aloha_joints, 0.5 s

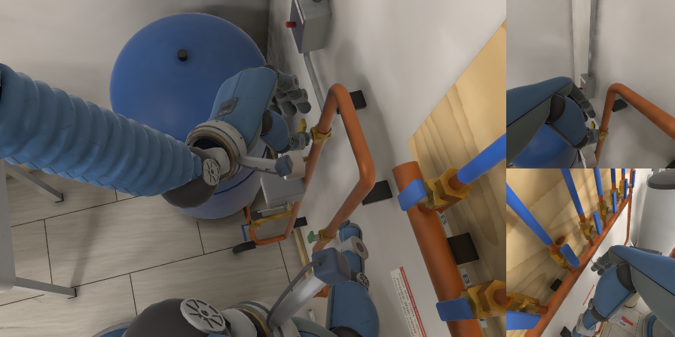R joints 152 35 45 135 97 90 33, 539 -353 1469, 70 -8 -71, -40 -87 -30, 154, tips 26 -17 196, 37 167 199, 7 168 200, -22 168 194. L joints 125 -16 30 95 57 41 2, 785 -114 1241, 38 -43 -82, -81 -58 -7, 34, tips 26 -44 198, 37 -102 200, 7 -105 200, -22 -106 194. Torso joints 564. Camera 428 -232 2066, 27 16 -95, 51 -86 0
[2.178, -0.284, 0.529, 1.652, 1.000, 0.719, 0.033, 0.22, 0.026, -0.044, 0.198, 0.037, -0.102, 0.200, 0.007, -0.105, 0.200, -0.022, -0.106, 0.194, 2.656, 0.605, 0.778, 2.358, 1.692, 1.579, 0.573, 1.00, 0.026, -0.017, 0.196, 0.037, 0.167, 0.199, 0.007, 0.168, 0.200, -0.022, 0.168, 0.194, 0.564]

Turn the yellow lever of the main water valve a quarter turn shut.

[2.125, -0.241, 0.572, 1.632, 0.961, 0.769, 0.001, 0.08, 0.027, -0.055, 0.198, 0.037, -0.088, 0.200, 0.007, -0.095, 0.200, -0.022, -0.096, 0.194, 2.656, 0.606, 0.777, 2.358, 1.693, 1.580, 0.573, 1.00, 0.026, -0.017, 0.196, 0.037, 0.167, 0.199, 0.007, 0.168, 0.200, -0.022, 0.168, 0.194, 0.564]
